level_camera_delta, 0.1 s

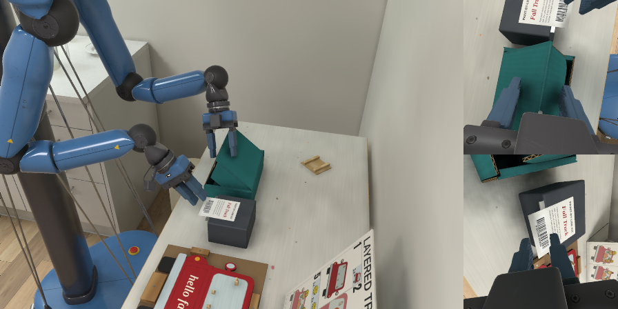R -93 749 838, 62 77 -15, 75 -64 -19, 26. L -26 710 992, 10 84 -54, -95 24 21, 54. Base. Camera 853, 0 59 81, 100 0 0

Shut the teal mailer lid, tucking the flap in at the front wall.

R501500500 L492517502496500484499 B500500500
